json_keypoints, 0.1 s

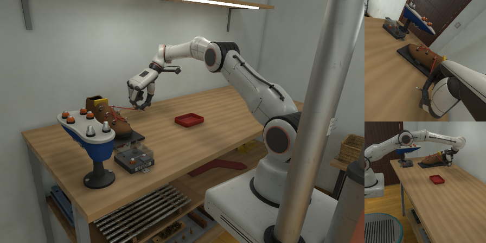R 757 102 50, 6 9 -99, -19 98 7, 0, tips 25 56 154, 27 75 157, 10 63 91, -14 59 82, -31 58 74. Base. Camera -253 597 445, 75 -55 -37, -58 -82 4
{"arm": {"points": [749.4, 91.7, 169.5, 759.0, 92.4, 49.4, 755.3, 112.0, 50.9], "thumb": [24.6, 56.0, 154.1], "index": [26.7, 74.7, 157.4], "middle": [9.6, 63.1, 91.2], "ring": [-14.1, 59.4, 81.7], "little": [-30.6, 58.2, 74.4]}, "base": [0.0, 0.0, 0.000]}

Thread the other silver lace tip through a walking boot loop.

{"arm": {"points": [748.7, 93.1, 170.4, 758.1, 94.0, 50.4, 754.7, 113.7, 51.9], "thumb": [24.5, 59.5, 152.5], "index": [27.4, 70.6, 155.1], "middle": [9.5, 63.2, 91.2], "ring": [-14.2, 59.7, 81.4], "little": [-30.2, 58.3, 74.6]}, "base": [0.0, 0.2, 0.000]}
